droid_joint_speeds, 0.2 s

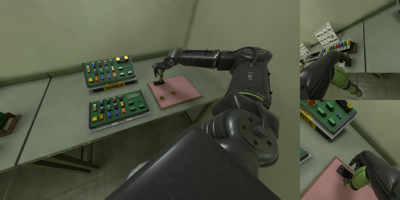R joints 102 76 -114 98 68 -47 41, 512 -436 70, -1 1 -100, 99 -15 -1, 27, tips 15 17 124, 15 76 125, 6 43 74, -10 40 66, -22 39 59. L joints 66 74 -33 116 71 -98 43, 437 379 263, -1 0 -100, -98 -20 1, 96, tips 15 12 123, 21 -106 124, 4 -106 125, -13 -107 122, -28 -104 102. Torso joints 375. Base. Head -36 51. Camera 83 -46 527, 51 -38 -77, -59 -80 0

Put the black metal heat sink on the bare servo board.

[-0.16, -0.16, -0.09, -0.30, -0.22, 0.08, 0.50, 0.72, 0.000, 0.000, 0.000, 0.000, 0.000, 0.000, 0.000, 0.000, 0.000, 0.000, 0.000, 0.000, 0.000, 0.000, 0.000, 0.00, 0.00, 0.00, 0.00, 0.00, 0.00, 0.00, 0.00, 0.000, 0.000, 0.000, 0.000, 0.000, 0.000, 0.000, 0.000, 0.000, 0.000, 0.000, 0.000, 0.000, 0.000, 0.000, -0.001, 0.000, 0.000, 0.00, 0.00, 0.00]
